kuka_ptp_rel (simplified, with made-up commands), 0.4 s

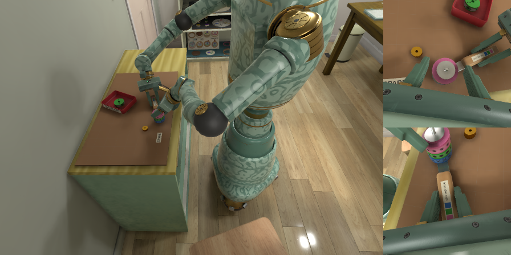R joints 62 28 -85 60 -79 65 -107, 502 -86 28, -11 69 -71, 99 16 0, 27. L joints 69 26 -102 106 33 -68 -82, 484 18 77, 62 -31 -72, -44 -90 2, 65. Torso joints 374. Base. Camera 397 739 728, -6 -67 -74, -99 15 -6

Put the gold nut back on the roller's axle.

R: GRIP(0.0)
L: PTP_REL {A1 2.44, A2 -2.20, A3 3.90, A4 -3.05, A5 16.69, A6 -7.57, A7 4.42}
L: GRIP(45.0)
